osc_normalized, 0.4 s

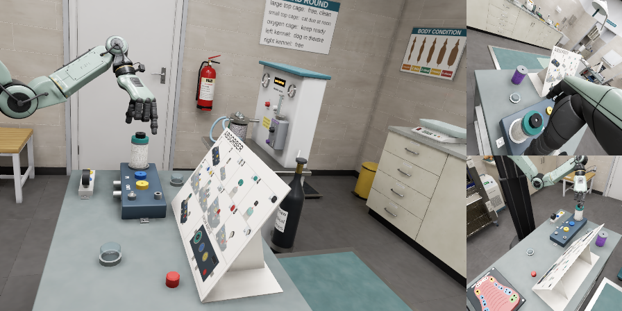R 461 439 203, 0 0 -100, 94 -35 0, 82, tips 19 -12 147, 20 125 148, 8 53 90, -13 48 79. Base. Camera 1038 -528 524, -23 92 -33, 95 29 15

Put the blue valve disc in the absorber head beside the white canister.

[-0.100, -0.120, 0.001, -0.045, -0.039, 0.265, 0.06, 0.001, 0.098, 0.005, -0.003, -0.100, 0.006, 0.000, 0.000, 0.000, 0.000, 0.000, 0.000, 0.000, 0.000, 0.000]
